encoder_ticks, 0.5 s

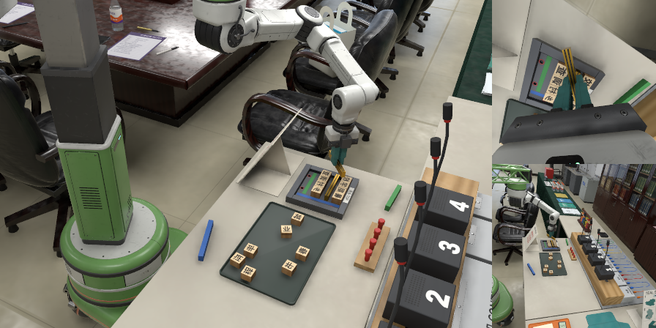R joints -51 80 112 109 -73 -72 14, 706 -27 93, 0 1 -100, 97 24 1, 12. Torso joints 483. Base. Camera 429 -1313 1042, -1 80 -61, 100 3 3
1470,2962,3327,3283,1222,1224,2206,12,483,0,0,2048

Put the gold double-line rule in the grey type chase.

1517,2975,3411,3390,1282,1263,2447,7,483,0,0,2048
